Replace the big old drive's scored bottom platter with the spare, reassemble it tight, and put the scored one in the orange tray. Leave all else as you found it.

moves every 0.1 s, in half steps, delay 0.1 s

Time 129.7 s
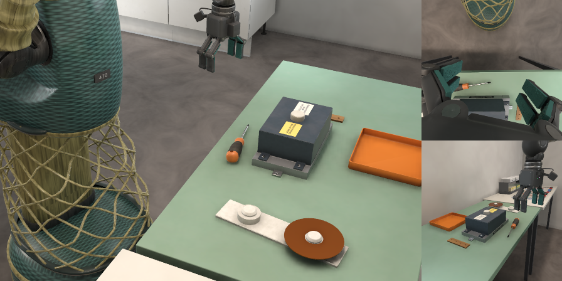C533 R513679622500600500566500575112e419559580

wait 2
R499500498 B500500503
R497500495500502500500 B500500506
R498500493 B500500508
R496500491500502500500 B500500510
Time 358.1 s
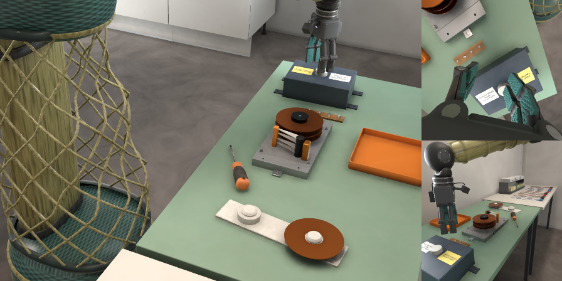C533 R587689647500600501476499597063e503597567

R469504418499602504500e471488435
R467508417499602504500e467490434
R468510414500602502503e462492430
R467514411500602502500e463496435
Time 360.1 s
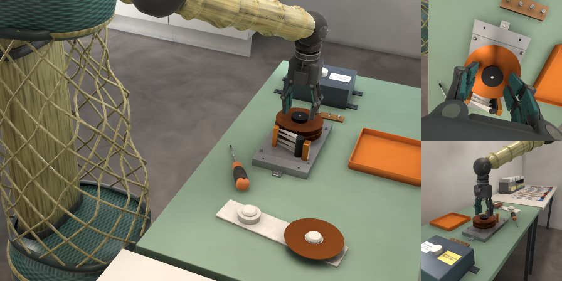C533 R567698592500600500591500459062e477594526

R500512500
hold
hold
R500500502500498502474
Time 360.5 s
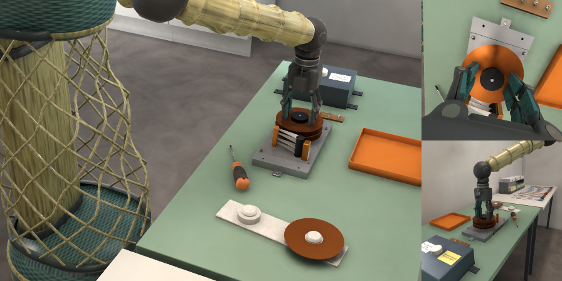C533 R567701592500600500591500459062e477596527

hold
R500500502500500500500
hold
hold
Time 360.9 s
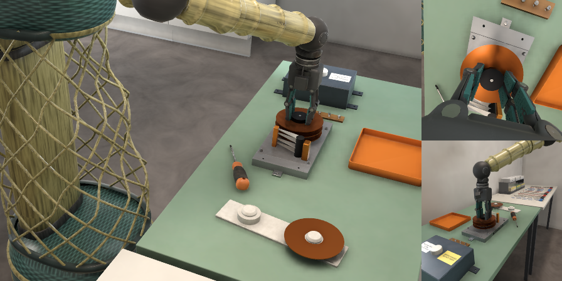C533 R567701592500600500591500459043e478596527

hold
R498500501500500500490
hold
hold
hold
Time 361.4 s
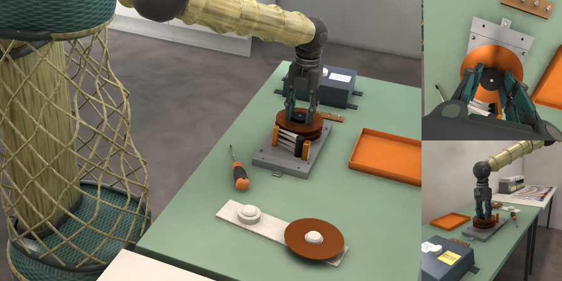C533 R567701592500600500591500459043e478596527

hold
R498500501500478500500
R498500501500456500500e500502500
R498500501500448500500
R498500501500444500500e500500500
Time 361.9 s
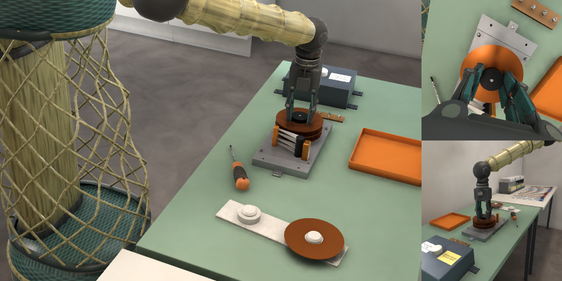C533 R567701592500600500598500479043e478596527

R498500501500424500500e500502500
R498500501500404500500e500502500
R498500501500396500500e500500500
R498500501500396500500e500500500
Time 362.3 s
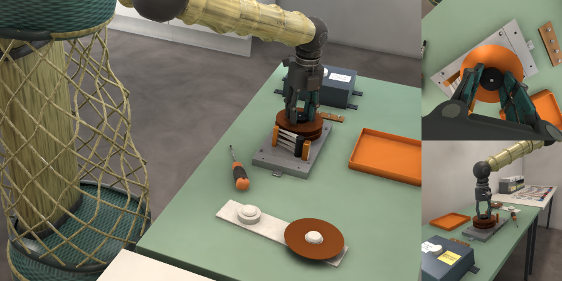C533 R567701592500600500592500539043e478596527

R498500501500396498500e502498500
R498500501500394498500e499500498
R498500501500396500500
R498500501500400500500e497500497
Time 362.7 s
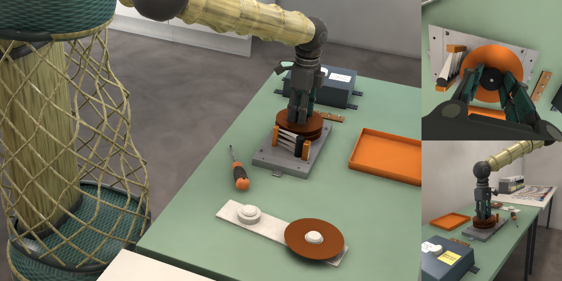C533 R567701592500600500538500593043e478596527

R498500501500400500500
R498500501500400500500e497502497
R498500501500400500500
R498500501500400500500e497502497
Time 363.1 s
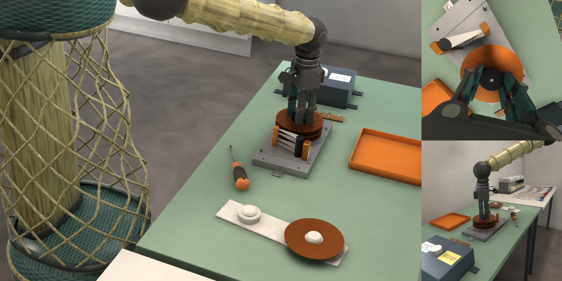C533 R567701592500600500465500594043e478595527

R498500501500400500500
R498500501500400500500e497502497
R498500501500400500500
R498500501500400500500e500500500
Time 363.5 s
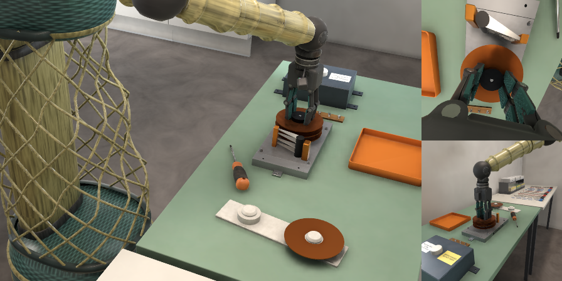C533 R567701592500600500410500544042e478595527

R498500501500400500500e497504497
R498500501500400498500
R498500501500400498500e497502497
R498500501500402498500
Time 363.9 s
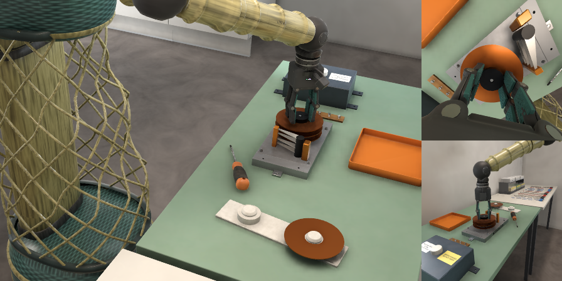C533 R567701592500600500404500471043e478595527

R498500501500402500500e497502497
R498500501500400500500
R498500501500400498500e499504498
R498500501500400498500
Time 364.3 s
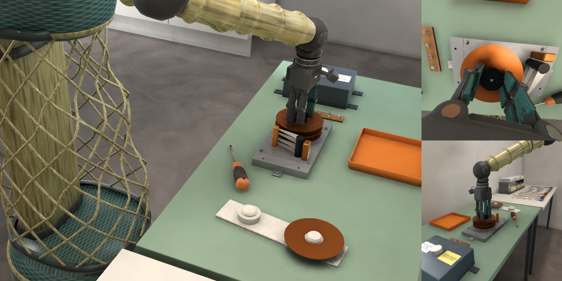C533 R567701592500600500449500414043e478595527

R498500501500400500500e500506500
R498500501500400500500
R498500501500408500500e500502500
R498500501500442500500
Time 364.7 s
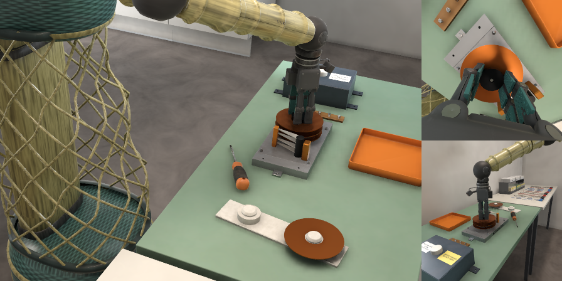C533 R567701592500600500521500402043e478595527

R498500501500478500513
hold
hold
hold
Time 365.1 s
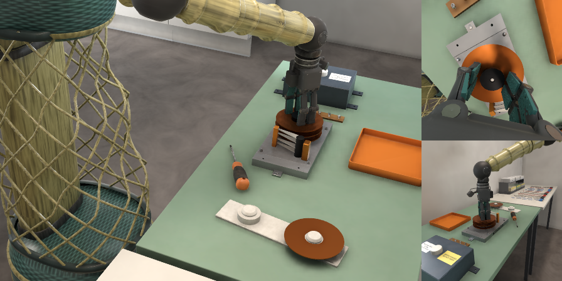C533 R567701592500600500538500407056e478595527

R502500500500508500500
R502500500500542500500e500504500
R500498500500580500500
R498500500500596500500e500500500
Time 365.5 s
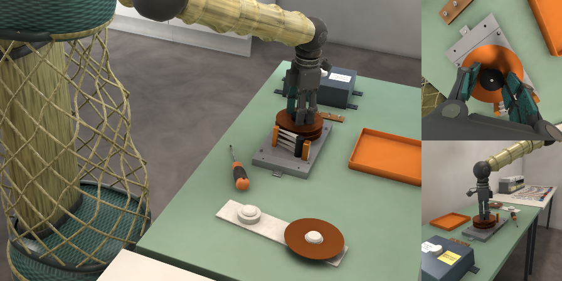C533 R567701592500600500517500401056e478596527

R500498502500598500500
R500500502500600500500e500502500
R500500500500600500500
R500500500502600500500e497504497
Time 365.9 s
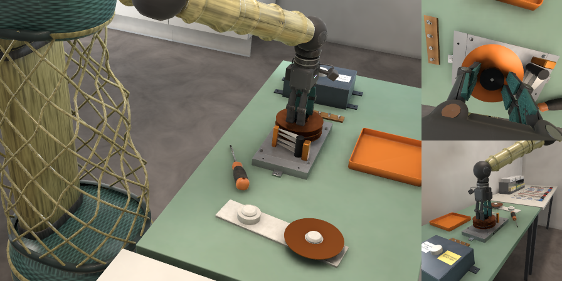C533 R567701592500600500445500417056e478595527

R502498500502600500500
R500500502500600500500e500502500
R500500502500598502500
R500500500500598502500e500504500
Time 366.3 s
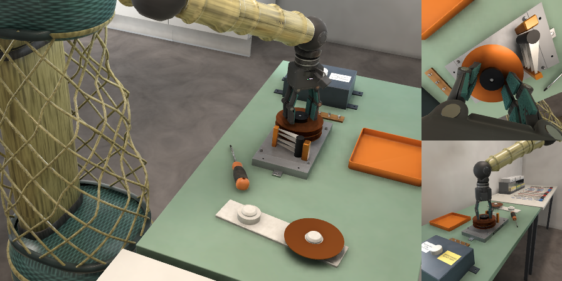C533 R567701592500600500403500478056e477595527

R500498500500600500500
R498500501500600500500e500500500
R500498500500600500500e500504500
R500500500500600500500
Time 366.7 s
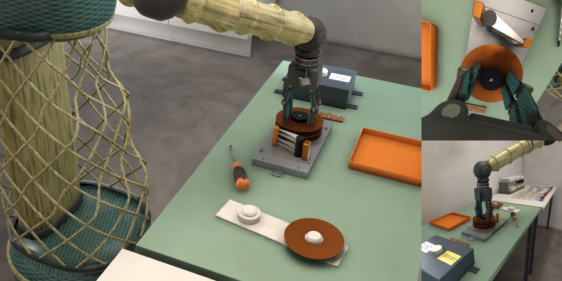C533 R567700592500600500414500551056e478595527

R500500500500598500500e500500500
R500498500500600500500e500504500
R500500500500600500500
R500500500500600500500e500500500
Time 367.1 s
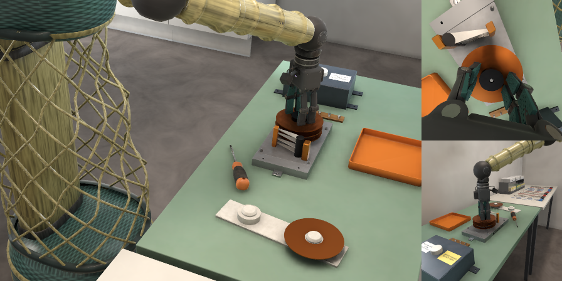C533 R567700592500600500472500596056e477595527

R500500502500592500500
R500500502500558500500e500506500
hold
hold
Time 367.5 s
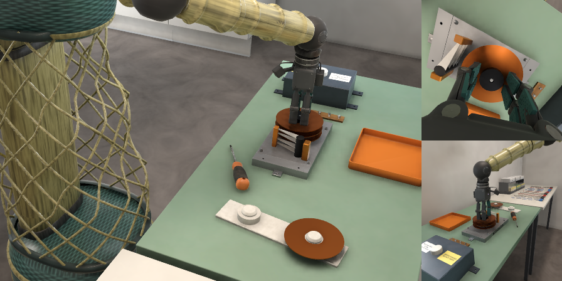C533 R567701592500600499525501597056e478595527

R500500500500500500500
hold
R500500500500506500500
R500500500500542500500
R500500500500580500500e500500500
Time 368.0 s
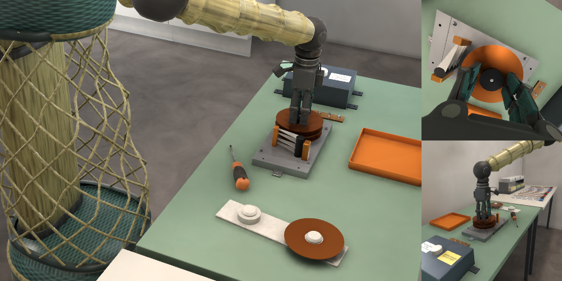C533 R567701592500600499531500595056e478596527

R500498502502596500500
R500498502502598500500e500502500
R500498500500600500500e500504500
R500500500500600500500
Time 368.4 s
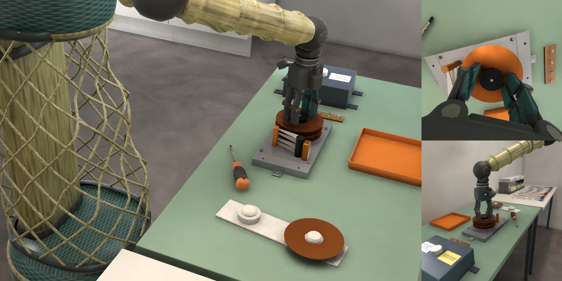C533 R567700592500600500586500551056e478595527

R500502502500600500500e500502500
R500498502500592500500
R498500500500558500500
R500498500500520500480e500504500
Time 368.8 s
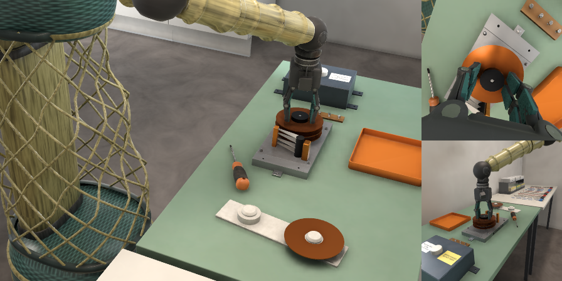C533 R567701592500600500599500484056e478595527

hold
hold
hold
hold
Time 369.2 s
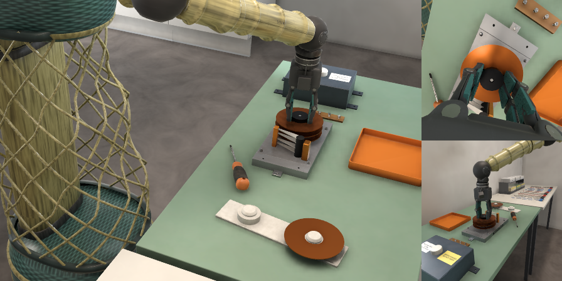C533 R567700592500600500598500480043e478596527

hold
R498500501500458500490
R498500501500416500500e500500500
R498500501500402500500
R498500501500398500500e500502500
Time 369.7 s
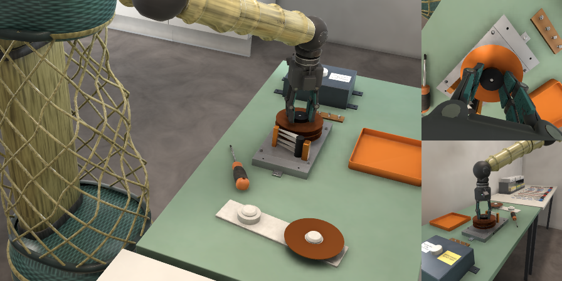C533 R567700592500600500598500519043e478595527

R498500501500398500500e500504500
R498500501500398500500e500502500
R498500501500398500500e500502500
R498500501500400500500
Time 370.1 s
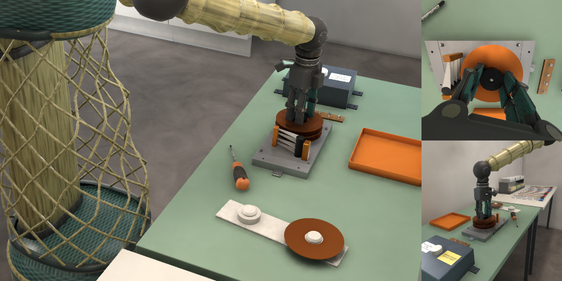C533 R567700592500600500558500582043e478595527

R498500501500400500500e500498500
R500500502500398500500e497502497
R500500502500398500500e497504497
R500500502500400500500
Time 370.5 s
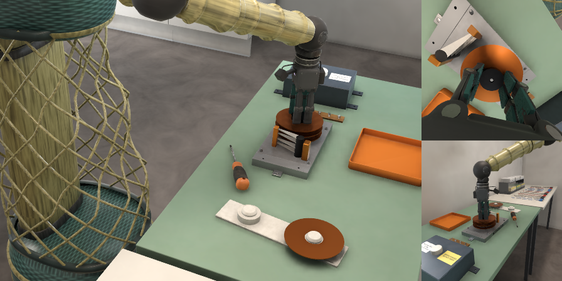C533 R567700592500600500486500599043e477595527

R498500501500400500500e500498500
R498500501498400500500e497504497
R498500501500400500500
R498500501500400500500e500502500
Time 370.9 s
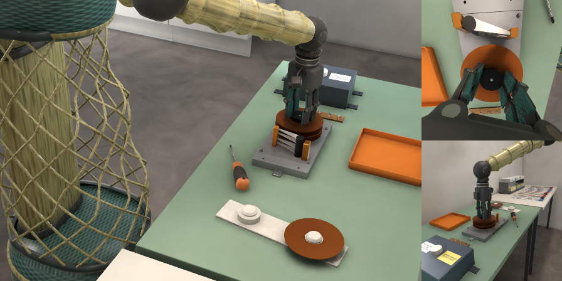C533 R567700592500600500422500562043e477595527

R500500502500400500500
R500500502500400500500e500504500
R500500502500400500500
R498500501500400500500e500500500
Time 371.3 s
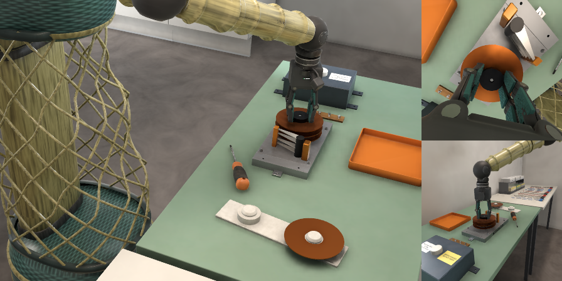C533 R567700592500600500400500491043e478595527

R498500501500400500500e500504500
R498500501500400500500
R498500501500400500500e500502500
R498500501500400500500
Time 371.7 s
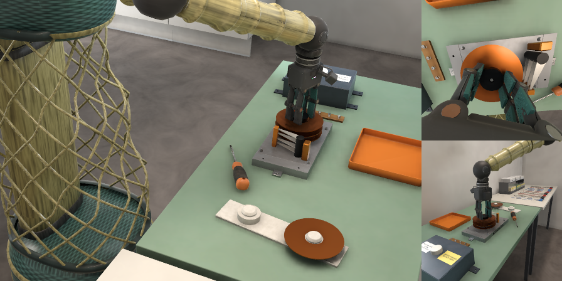C533 R567700592500600500434500425043e478595527

R498500501500400500500e497502497
R498500501500400500500
R498500501500400500500e497504497
R498500501500408500500
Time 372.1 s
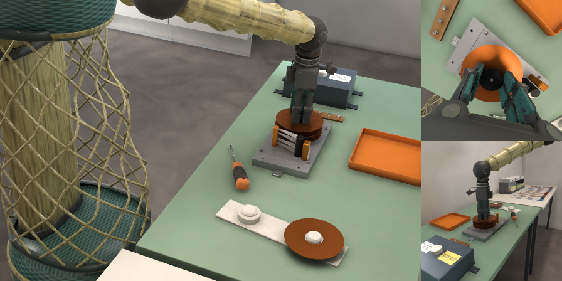C533 R567700592500600500503500400043e478595527

R498500501500442500500
R498500501500480500513
hold
R500500500
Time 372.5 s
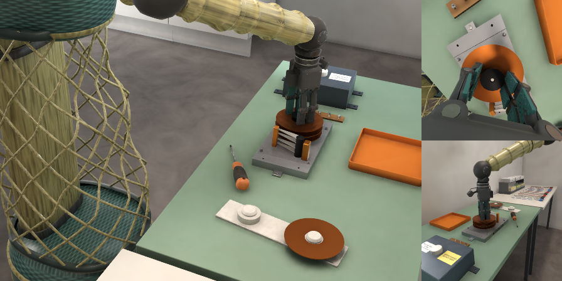C533 R567700592500600500538500407056e478595527

hold
R502500500500506502500e501506502
R500498500500542502500e500506500
R500498500500580500500
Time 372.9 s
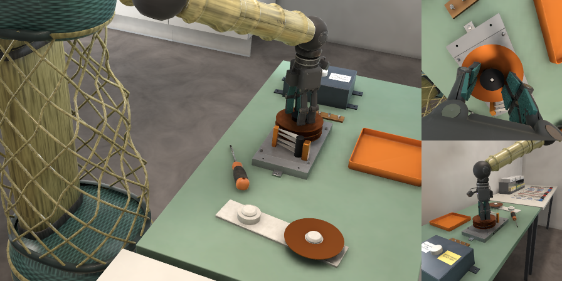C533 R567700592499600500532500405056e478595527

R500500500500596500500e497502497
R501498502500598500500
R500500502500600500500e500502500
R500500500500600500500
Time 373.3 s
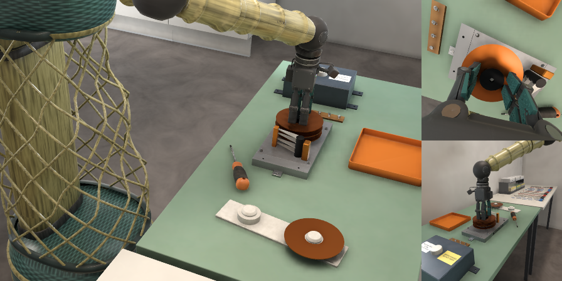C533 R567700592500600500462500408056e478595527

R500500500500600500500e497502497
R500498500500600500500
R500500502500598500500e500502500
R500500502500600500500e497502497
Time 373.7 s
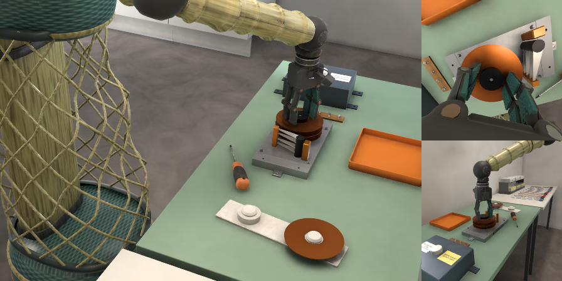C533 R567700592500600500408500460056e478595527

R500500500500600500500e497500497
R500500500500600500500e500500500
R500500500500600500500e500502500
R500500500500598500500
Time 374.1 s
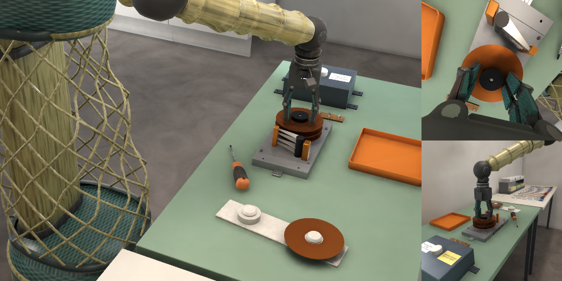C533 R567700592500600500406500534056e477595527

R500500500500598500500e500500500
R500498502500600500500
R500500502500600500500e500504500
R500498500500600500500
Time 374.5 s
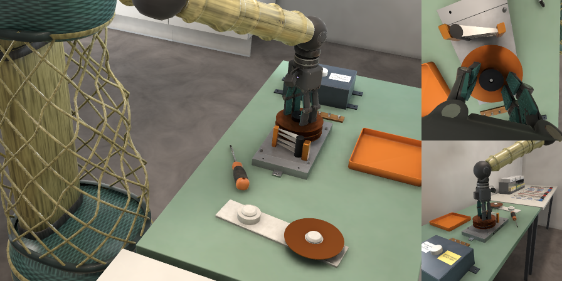C533 R567700592501600500454501589056e478595527

R500500500502600500500e500504500
R502498500502594500500
R498500500500558500500e500502500
hold
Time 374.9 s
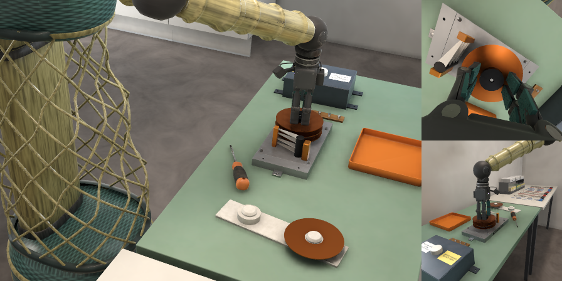C533 R567700592500600500523500597056e478595527

R500500502500502500500
hold
R500500500500506500500
R500500500500542500500e500500500
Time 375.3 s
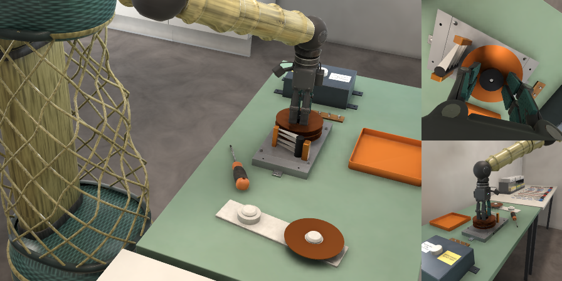C533 R567700592500600500526500596056e478595527

R500500500500580500500e500502500
R500500502500596500500
R500500502500598500500e500502500
R500498502502598500500
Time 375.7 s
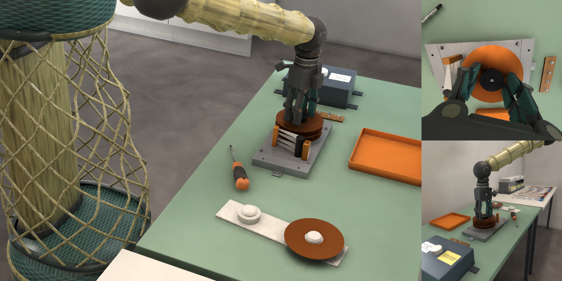C533 R567700592500600499575500566056e478595527

R500498500502600500500e497502497
R500498498500600500500e500502500
R500502500500592500500
R500502502500558500500e500504500
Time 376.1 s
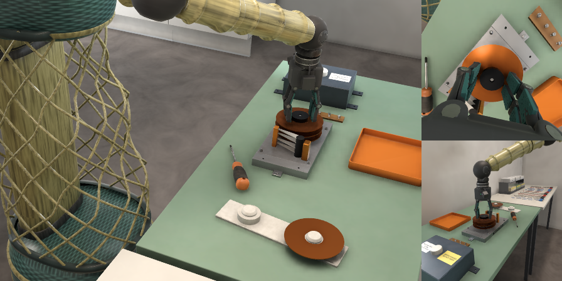C533 R567700592500600500600500497056e477595527

R500498502500520500480
hold
hold
hold
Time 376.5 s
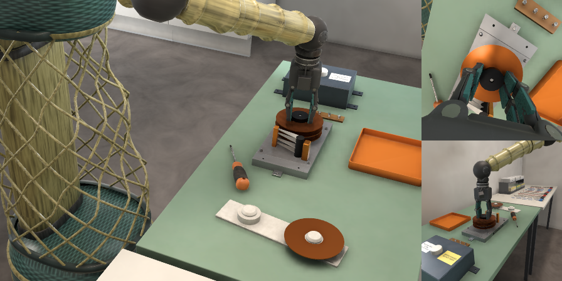C533 R567700592500600500598500480045e477596527

hold
hold
R498500501500458500500
R498500501500416500500e500498500
R498500501500400500490e500502500
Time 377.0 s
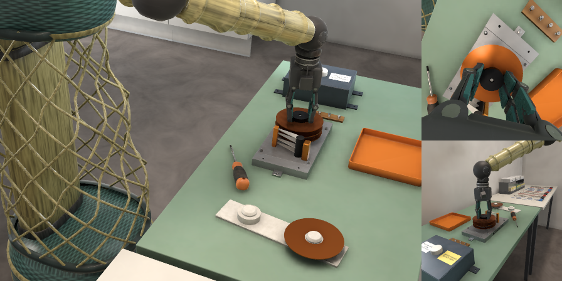C533 R567700592500600500600500501044e478595527

R498500501500400500500e500502500
R498500501498400500500e503500503
R498500501498398500500e500500500
R498500501500398500500
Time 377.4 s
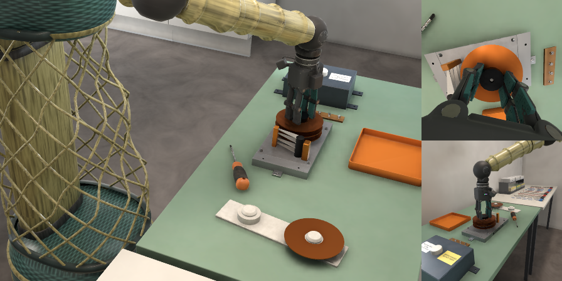C533 R567700592500600500572500569044e477595527

R498500501500398500500e500498500
R498500501498398500500e500504500
R498500501498398500500
R500500502498400500500e503500503
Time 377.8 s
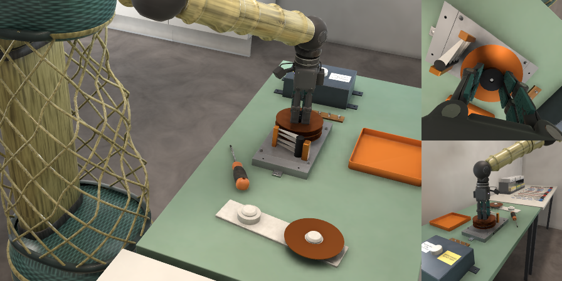C533 R567700592500600500505500600044e477595527

R500500502498398500500e500506500
R500500502498398500500
R498500501498398500500e500498500
R498500501498400500500
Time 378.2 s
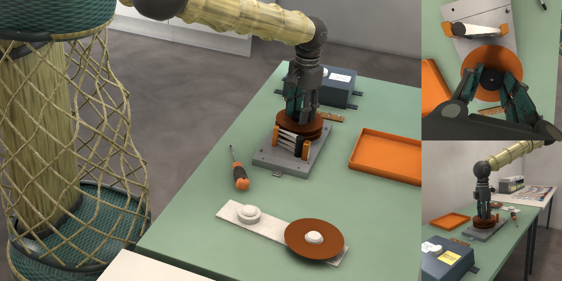C533 R567700592500600500435500576044e478595527

R498500501500400500500e500502500
R498500501500400500500
R500500502500400498500e500498500
R500500502500400498500e497506497
